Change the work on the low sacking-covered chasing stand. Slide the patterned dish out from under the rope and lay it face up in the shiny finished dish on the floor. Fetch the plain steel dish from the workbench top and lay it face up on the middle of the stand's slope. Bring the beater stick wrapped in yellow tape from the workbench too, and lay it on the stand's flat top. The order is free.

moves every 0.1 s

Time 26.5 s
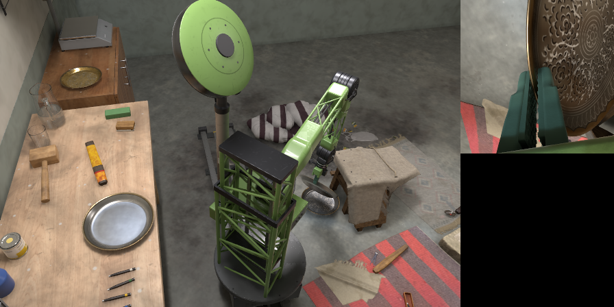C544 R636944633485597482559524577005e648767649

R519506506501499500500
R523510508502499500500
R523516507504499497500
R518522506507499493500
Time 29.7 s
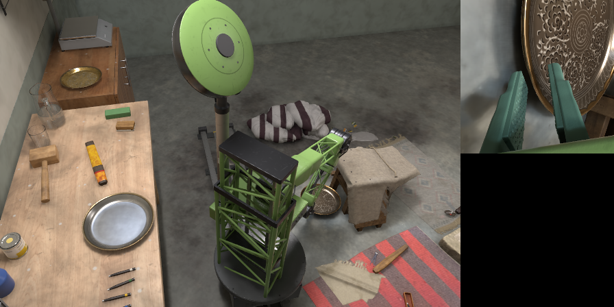C544 R637994624540574555544432559024e658857645

R498450498497500502500
R502449503495500504500
R505453506493500505500
R506454507492500506500
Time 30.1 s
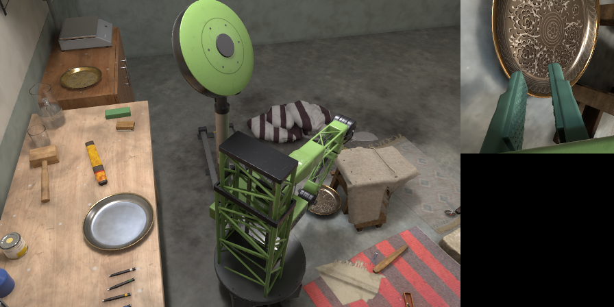C544 R637972625536579549547439564024e660831649

R505457507492500506500
R506457507492500506500
R506457506492500506500
R506456506493500505500
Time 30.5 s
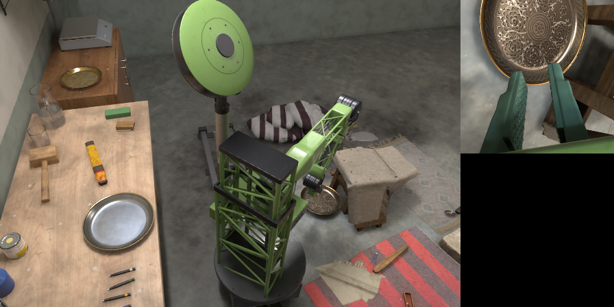C544 R639953627528588539552452570024e659798649

R505455506493500505500
R505451507495500504500
R506447507
R507445508500500500500
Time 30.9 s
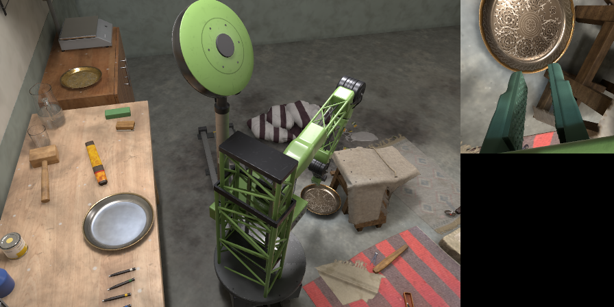C544 R642931630524591533554459573024e655766644

R507442509501500498500
R507441509502500497500
R507440509503500497500
R507440510504501498500
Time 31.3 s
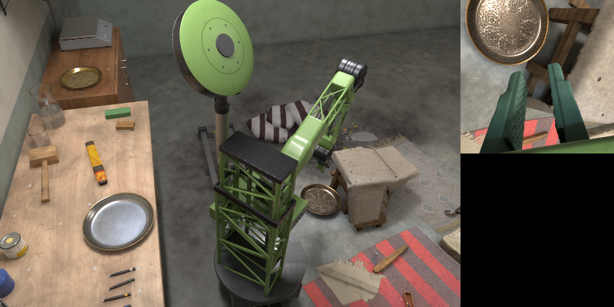C544 R645905634527589535553455572024e646736634

R506442509503501498500
R507443509503500497500
R507443509503500497500
R506442509503500498500
